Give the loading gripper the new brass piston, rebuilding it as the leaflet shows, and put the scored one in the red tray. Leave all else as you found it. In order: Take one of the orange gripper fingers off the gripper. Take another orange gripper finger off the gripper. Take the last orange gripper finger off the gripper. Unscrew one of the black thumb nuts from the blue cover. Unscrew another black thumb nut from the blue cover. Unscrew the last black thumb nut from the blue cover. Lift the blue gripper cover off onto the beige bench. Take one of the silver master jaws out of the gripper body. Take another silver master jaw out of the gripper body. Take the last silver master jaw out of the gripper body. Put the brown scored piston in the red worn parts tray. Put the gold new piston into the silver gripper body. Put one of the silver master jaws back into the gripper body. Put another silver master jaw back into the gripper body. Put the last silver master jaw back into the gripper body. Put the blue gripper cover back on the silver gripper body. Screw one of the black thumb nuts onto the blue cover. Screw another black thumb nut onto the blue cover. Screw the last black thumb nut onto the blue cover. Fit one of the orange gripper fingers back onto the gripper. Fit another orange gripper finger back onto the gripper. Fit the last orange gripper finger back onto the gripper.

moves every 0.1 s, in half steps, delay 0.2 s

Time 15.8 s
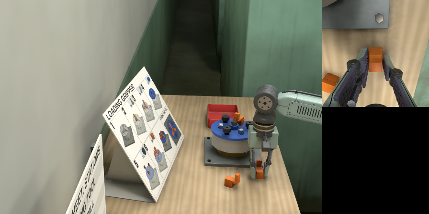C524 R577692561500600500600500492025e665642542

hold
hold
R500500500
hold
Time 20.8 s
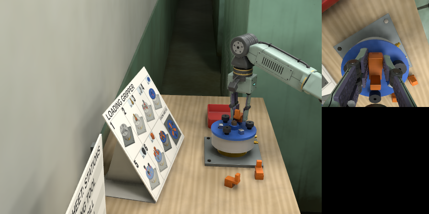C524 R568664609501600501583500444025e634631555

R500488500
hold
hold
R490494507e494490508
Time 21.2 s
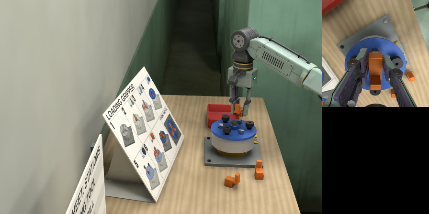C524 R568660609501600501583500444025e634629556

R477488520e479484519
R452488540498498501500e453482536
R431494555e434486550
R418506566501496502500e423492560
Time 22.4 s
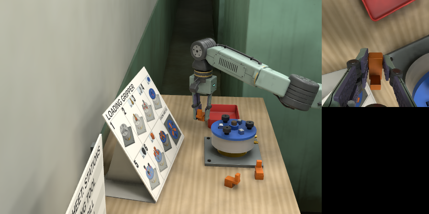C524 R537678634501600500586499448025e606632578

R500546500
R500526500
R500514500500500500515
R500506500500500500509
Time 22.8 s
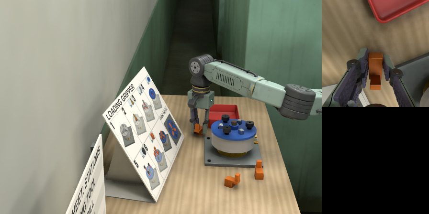C524 R537692635501600500586500450025e604639576

hold
hold
hold
hold
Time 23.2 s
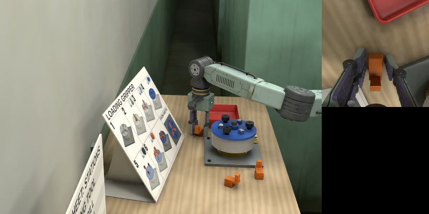C524 R537693635500600500586500450034e604641576

R500488500
R500472500
R500448500e504472507
R502432499e506462511
R505414494500496500500e511456509
R509408489500490500500e514458506
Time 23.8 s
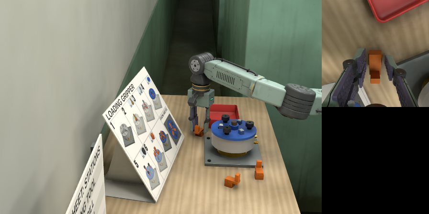C524 R537687635500600500586500450034e604638577

R521412474500488500500e525458494
R537422457500488500500e539462477
R550442440500486500500e552470458
R558460431499486498500e562480449
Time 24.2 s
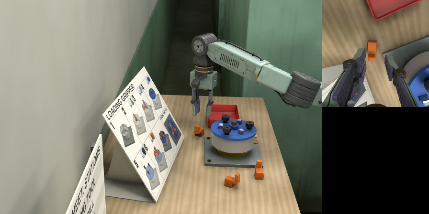C524 R539669632500600501589500454034e608629577

R560480431499486498500e565490446
R555494436499488498500e562500449
R541506451499492498500e547504462
R524512471499496498500
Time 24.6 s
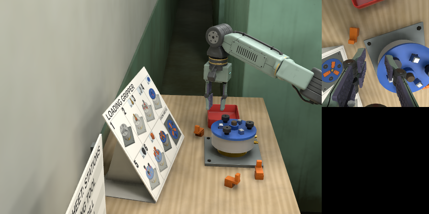C524 R550660619500600500593500463034e620624568

R511510488
hold
hold
hold
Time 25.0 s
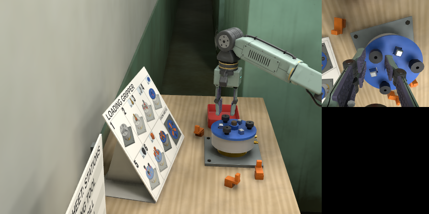C524 R556661612500600500594500467034e627625562

R500510500
R500518500
R500522500
R500518500
R500510500
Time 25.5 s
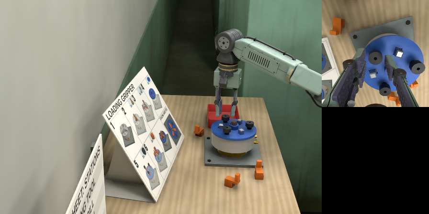C524 R556663612500600500594500467034e626626562

hold
hold
R500500500500498500483
hold
hold
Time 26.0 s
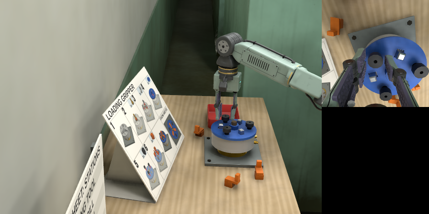C524 R556665612500600500594500467034e626627561

hold
hold
hold
hold
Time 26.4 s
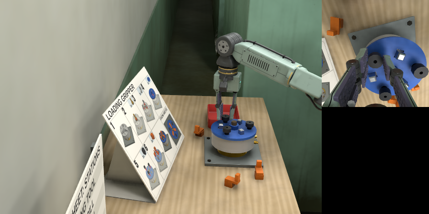C524 R556666612501600500595499468026e626627561

hold
hold
hold
R500500500501456502500e509480503
R500498500501412502500e509484501
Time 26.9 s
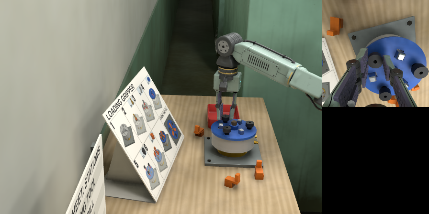C524 R556666612501600500595499468026e626627561

R500498500501388502500
R500498500501386502500e499504498
R500498500498388501500
R500498500498388501500e497506499
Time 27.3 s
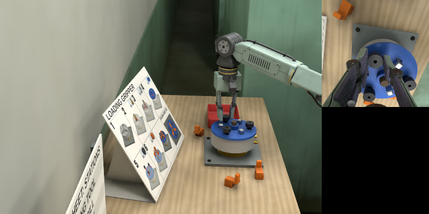C524 R556666612500600501598500518026e628625561

R500498500499384503500
R500498500499386503500e497504499
R500498500498386501500e498502501
R500498500498386501500e496504501
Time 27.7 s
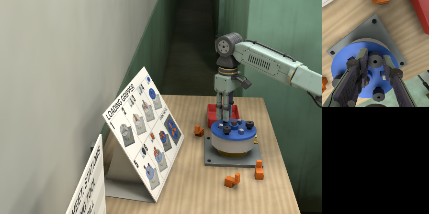C524 R556665612500600501555500583026e627625561

R500498500498388501500e499498503
R500498500498388501500
R500496500498386501500e499496503
R500496500498386501500
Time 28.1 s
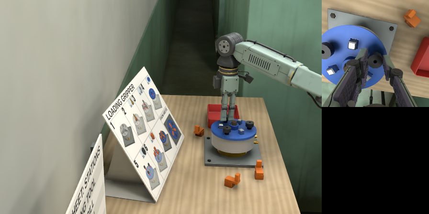C524 R556665612500600500478500597026e627626561

R500496500500386500500e496504501
R500496500500388500500e497498503
R501496502500384500500e494506500
R501496502498386501500
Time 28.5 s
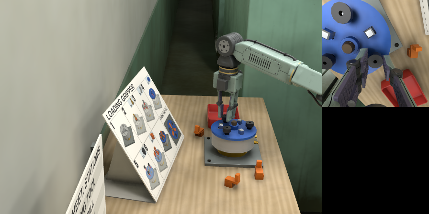C524 R556665612500600500420500560026e627625561

R501496502498388501500e502488506
R500496500500394500500e501494504
R500496500501430502500
hold
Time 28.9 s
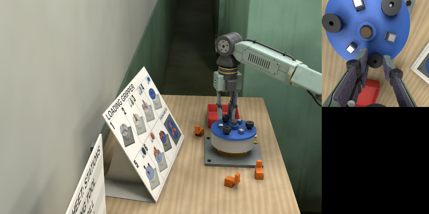C524 R556665612500600499404500473026e627625562

hold
R501496502500500500500
hold
R501496502500500500514
R501496502500500500508
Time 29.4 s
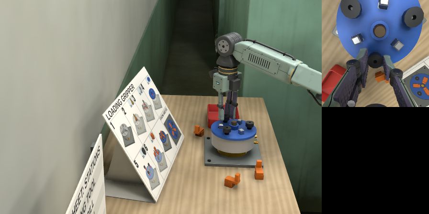C524 R556665612500600500416500445026e627625562

R500498500
hold
R499502498500508500500
R500500500500546500500
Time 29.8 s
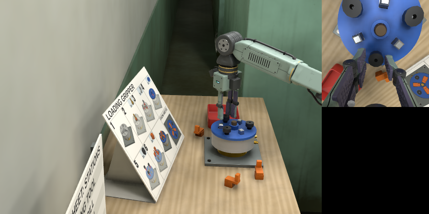C524 R556665612500600500416500445034e627624562

R500500500500588500500
R500502500500610500500e483536493
R500502500500616500500
R500500500500616500500e496508499
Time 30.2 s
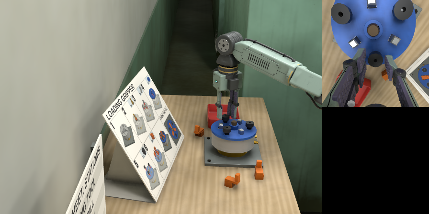C524 R556665612500600500404500473034e626628561

R500500500499618498500e500502500
R500500500499614498500e503494501
R501502502501616497500e500500500
R500502500500616500500e499504498
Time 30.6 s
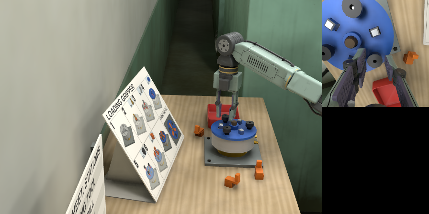C524 R556665612499600500410500543034e624631560

R500500500500616500500e502500499
R500500500500616500500e499506498
R500500500500616500500e503494501
R500500500502614499500e498500501
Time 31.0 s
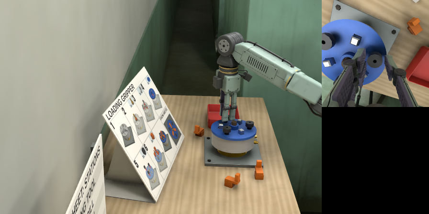C524 R556665612499600500469500595034e624632560

R500500500499618498500e499496503
R500500500500614500500e498500501
R500500500500616500500e498502501
R502500499500614500500e502498499
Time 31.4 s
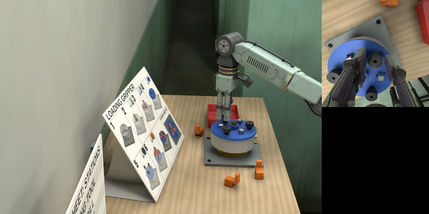C524 R556665612500600501558500582034e624632560

R500500500500614500500e496504501
R500500500500614500500e501496502
R500502500499616498500e498502501
R500500500500616500500e503490501
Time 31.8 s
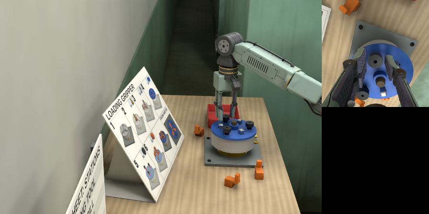C524 R556665612500600500599500513034e624632560

R500500500502616499500e500500500
R500500500500614500500e503494501
R500500500500616500500e498502501
R500500500500614500500e496502501
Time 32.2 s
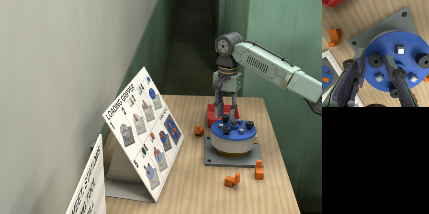C524 R556665612500600500577500436034e624631560

R500500500500614500500e500500500
R500500500500618500500e499506498
R500500500500608500500
R500502500499568498500e491518499
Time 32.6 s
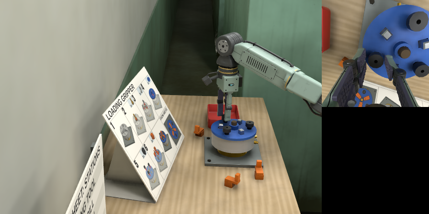C524 R556665612500600500506500400034e624631560

R500502500499528498500
R500500500
R500500500500500500483
hold
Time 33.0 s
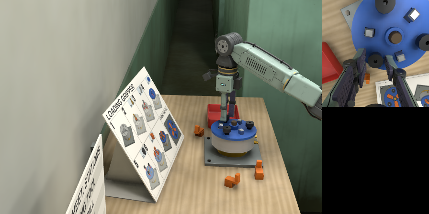C524 R556665612501600499456500410034e623634560

hold
hold
hold
hold
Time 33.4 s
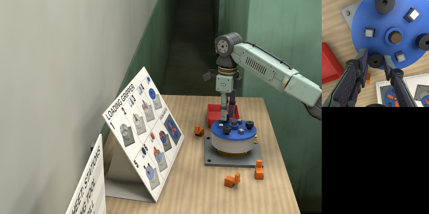C524 R556665612501600499455500411028e623634560

hold
hold
R501498502500492500500
R501498502500454500500e505486503
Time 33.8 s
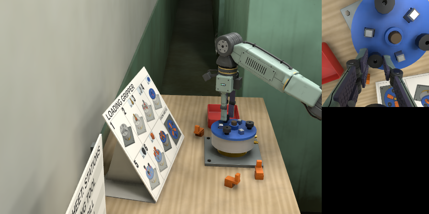C524 R556666612501600499455500411026e623634560

R501498502501412502500e513474502
R500498500501390502500e518466503
R500498500500384500500e518462505
R501498502500382500500
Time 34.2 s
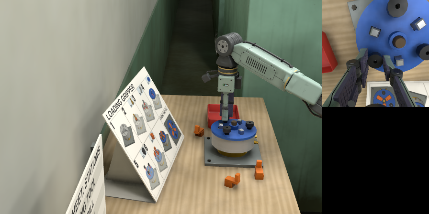C524 R556665612501600499475500403026e624632560

R501498502500384500500e507486502
R501498502498384501500
R501498502498386501500e500502500
R501498502498386501500
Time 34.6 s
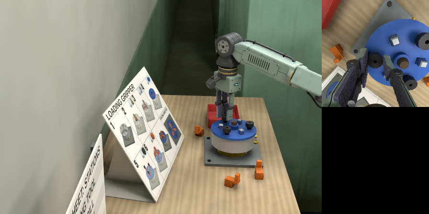C524 R556665612501600501562500422026e627626561

R501498502500384500500e500500500
R501496502500386500500e502496499
R499496503500386500500e496502501
R499496503498384501500e500500500
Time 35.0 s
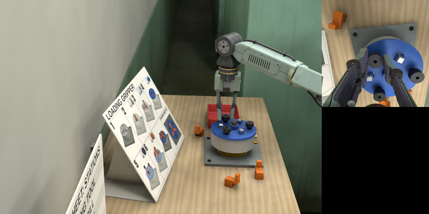C524 R556665612500600500600500492026e627625561

R499496503499384503500e498502501
R500496500499386503500
R500496500501386502500e500502500
R500496500499386503500e498502501
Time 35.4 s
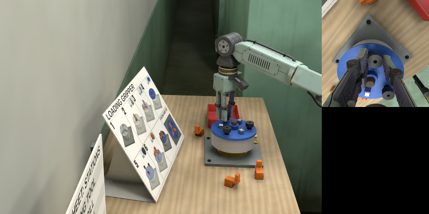C524 R556665612500600500580500560026e627626561

R498496501498382501500e497506499
R500496500498384501500e498500501
R500496500498384501500e498500501
R500496500498384501500e499496503
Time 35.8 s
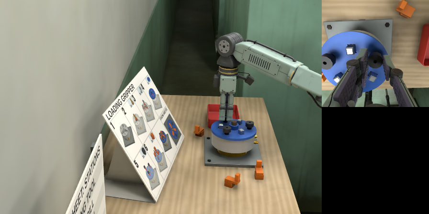C524 R556665612500600500501500600026e627626561

R500496500498386501500
R500496500498386501500e499494504
R500496500498386501500e499496503
R500496500498386501500e494502502
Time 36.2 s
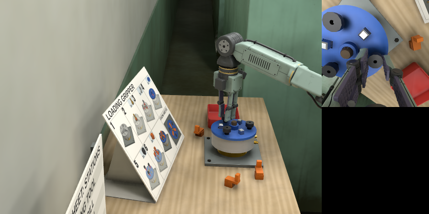C524 R556665612500600500427500568026e627625561

R500494500500382500500
R500494500500384500500e499496504
R500494500500392500500
R501494502500432500500e499496503
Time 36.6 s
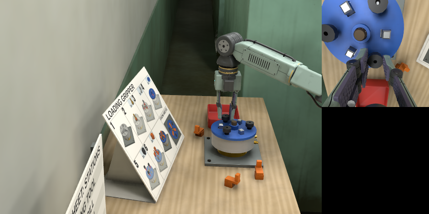C524 R556665612500600500400500494026e627625561

R501494502500472500500
hold
R500494500500500500500
R500494500500500500515
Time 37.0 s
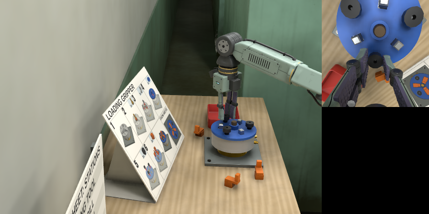C524 R556665612500600500416500445026e627625561

R500494500500500500508
hold
R500500500
R500502500500508500500
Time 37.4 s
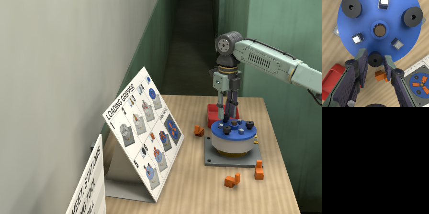C524 R556665612500600500417500445030e627624562

R500502500500546500500
R500502500500588500500e488526495
R500502500500610500500
R500500500500614500500
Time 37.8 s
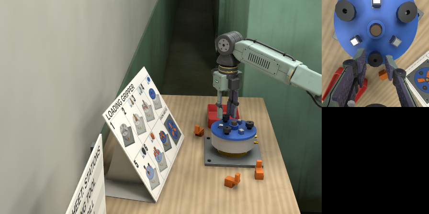C524 R556664612500600500411500455034e627626561

R501500502499616498500e493514498
R500502500499614498500e500498500
R500500500500616500500e504492501
R500502500500614500500e502500499
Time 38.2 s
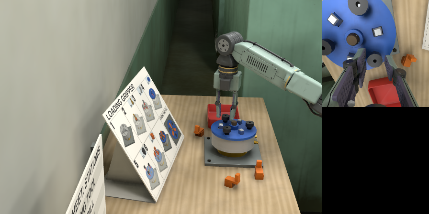C524 R556665612500600500406500533034e624632560

R500500500500614500500e499506498
R500500500500616500500e502498499
R500500500500616500500e497506499
R502500499499616498500e503494501
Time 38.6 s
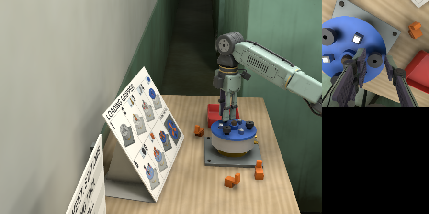C524 R556665612499600500469500595034e624631560

R501500502499614498500e498502501
R500500500500614500500e500498500
R500500500502618499500e500500500
R499500498500614500500e498504501
